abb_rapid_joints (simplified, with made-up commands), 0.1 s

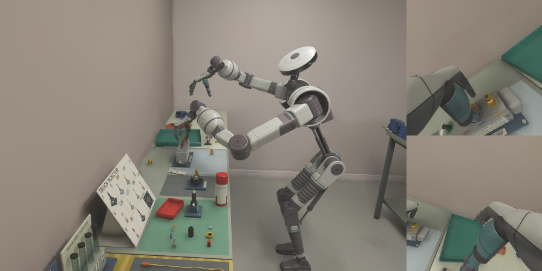R joints 122 53 -70 110 65 -97 63, 744 -251 407, 0 0 -100, 97 -23 0, 119, tips 21 -14 152, 30 130 154, 6 130 155. L joints 87 21 -53 92 31 -90 49, 852 12 145, -1 0 -100, -100 0 1, 23, tips 23 -27 153, 22 -87 155, 9 -54 93. Torso joints 437. Base. Camera 589 2072 834, 5 -95 -31, -100 -6 2
T_ROB_R: MoveAbsJ [121.6,53.3,-70.2,109.6,65.4,-96.6,63.4], v10, fine, tool0;
T_ROB_R: g_MoveTo 119.0;
T_ROB_R: Set_thumb [21.3,-13.6,151.9];
T_ROB_R: Set_index [29.9,129.6,153.6];
T_ROB_R: Set_middle [5.8,130.3,154.5];
T_ROB_L: MoveAbsJ [86.9,21.1,-53.5,91.7,31.0,-89.6,49.1], v10, fine, tool0;
T_ROB_L: g_MoveTo 22.6;
T_ROB_L: Set_thumb [22.9,-27.3,153.3];
T_ROB_L: Set_index [22.3,-86.5,154.8];
T_ROB_L: Set_middle [8.6,-54.0,92.7];
Set_torso [437.3];
Set_base [0.0,0.0,0.0];

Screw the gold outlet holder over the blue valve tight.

T_ROB_R: MoveAbsJ [121.6,53.3,-70.3,109.5,65.3,-96.5,63.3], v10, fine, tool0;
T_ROB_R: Set_thumb [21.2,-13.5,151.9];
T_ROB_L: MoveAbsJ [86.0,24.0,-52.8,93.9,31.9,-89.2,48.7], v200, fine, tool0;
T_ROB_L: g_MoveTo 20.2;
T_ROB_L: Set_thumb [21.1,-28.6,153.6];
T_ROB_L: Set_index [22.2,-86.5,154.7];
T_ROB_L: Set_middle [8.5,-54.0,92.8];
Set_base [0.0,0.1,0.0];
